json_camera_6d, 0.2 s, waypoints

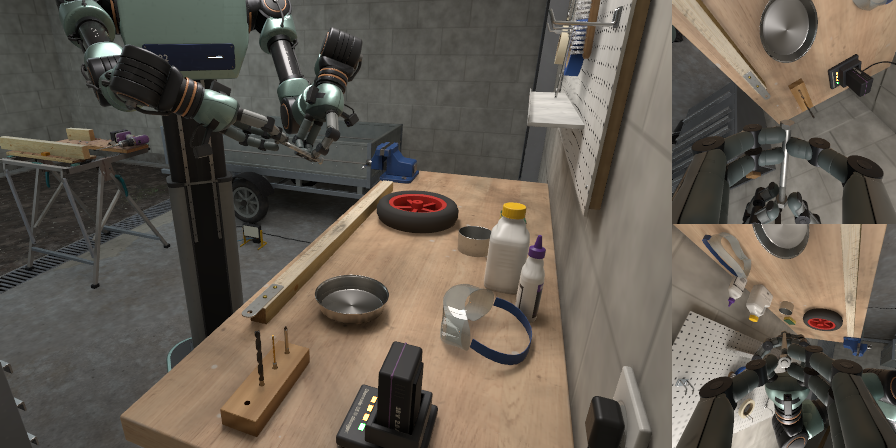R -109 -154 782, 78 28 57, -59 1 81, 9, tips 0 -15 145, 12 12 146, -12 11 147. L -47 -123 831, -24 95 -18, 60 0 -80, 0, tips 0 11 129, 12 -6 130, -12 -7 130. Camera 1390, 0 -92 -38
{"right": {"position": [-0.109, -0.154, 0.782], "rotation": [-0.215, 0.961, -0.172, -0.592, 0.012, 0.806], "gripper": 0.009, "thumb": [0.000, -0.015, 0.145], "index": [0.012, 0.012, 0.146], "middle": [-0.012, 0.011, 0.147]}, "left": {"position": [-0.047, -0.123, 0.831], "rotation": [0.762, 0.301, 0.573, 0.600, 0.005, -0.800], "gripper": 0.000, "thumb": [0.000, 0.011, 0.129], "index": [0.012, -0.006, 0.130], "middle": [-0.012, -0.007, 0.130]}}

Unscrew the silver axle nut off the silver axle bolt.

{"right": {"position": [-0.109, -0.153, 0.784], "rotation": [-0.216, 0.961, -0.172, -0.592, 0.011, 0.806], "gripper": 0.007, "thumb": [0.000, -0.016, 0.145], "index": [0.012, 0.007, 0.146], "middle": [-0.012, 0.006, 0.147]}, "left": {"position": [-0.047, -0.123, 0.830], "rotation": [0.757, 0.298, 0.582, 0.608, 0.005, -0.794], "gripper": 0.000, "thumb": [0.000, -0.003, 0.119], "index": [0.012, 0.006, 0.122], "middle": [-0.012, 0.006, 0.121]}}
